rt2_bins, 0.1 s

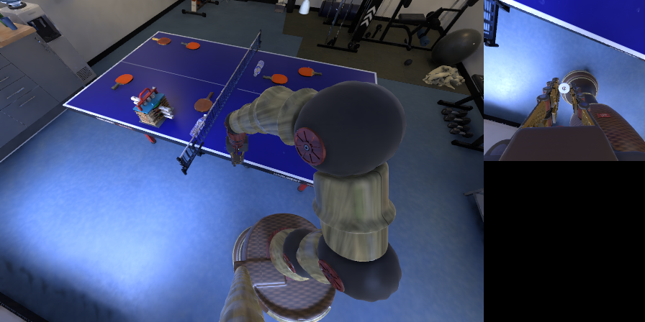R 447 191 328, 1 0 -100, -1 -100 0, 21. Base. Head -3 60. Camera 44 193 1037, 49 -3 -87, -5 -100 0

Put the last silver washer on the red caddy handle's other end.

0 128 128 128 128 128 128 223 131 138 127 128 128
